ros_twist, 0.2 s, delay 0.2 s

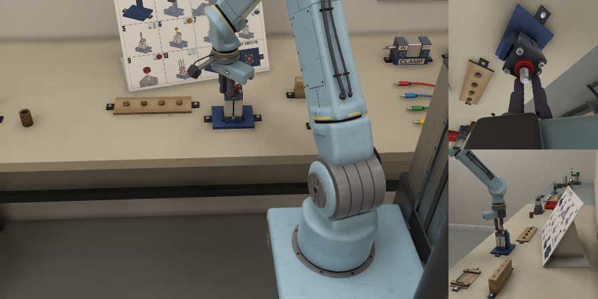R 259 -437 109, 0 0 -100, -72 69 0, 13. Camera 323 706 901, -4 -75 -66, -100 5 1

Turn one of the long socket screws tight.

twist: {linear: {x: 0.001, y: -0.005, z: -0.001}, angular: {x: 0.01, y: 0.00, z: -0.84}}
gripper: {position: 0.000}
